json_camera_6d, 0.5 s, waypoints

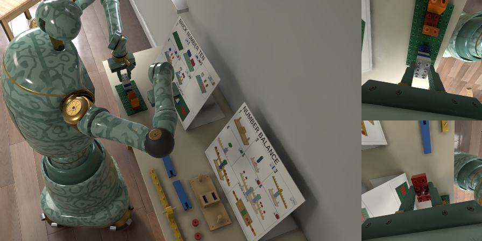R -62 -39 1511, 2 59 81, -92 33 -22, 31. L -253 -195 1758, 3 60 80, -92 33 -22, 31. Base. Camera 1374, -2 -60 -80
{"right": {"position": [-0.062, -0.039, 1.511], "rotation": [0.392, 0.736, -0.551, -0.920, 0.328, -0.216], "gripper": 0.031}, "left": {"position": [-0.253, -0.195, 1.758], "rotation": [0.397, 0.728, -0.559, -0.917, 0.332, -0.219], "gripper": 0.031}, "base": [0.000, 0.000, 0.000]}

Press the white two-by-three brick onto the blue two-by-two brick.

{"right": {"position": [-0.061, -0.039, 1.511], "rotation": [0.392, 0.736, -0.551, -0.920, 0.328, -0.216], "gripper": 0.000}, "left": {"position": [-0.253, -0.195, 1.758], "rotation": [0.403, 0.728, -0.554, -0.915, 0.337, -0.222], "gripper": 0.048}, "base": [0.000, 0.000, 0.000]}
